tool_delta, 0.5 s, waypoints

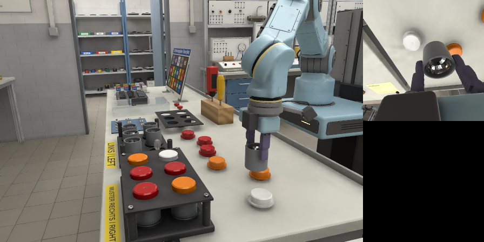R 167 234 539, 0 100 -2, -24 2 97, 48. Base. Camera 335, -1 28 96, 100 3 0

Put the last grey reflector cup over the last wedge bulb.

R608647474503500500492 B500500500
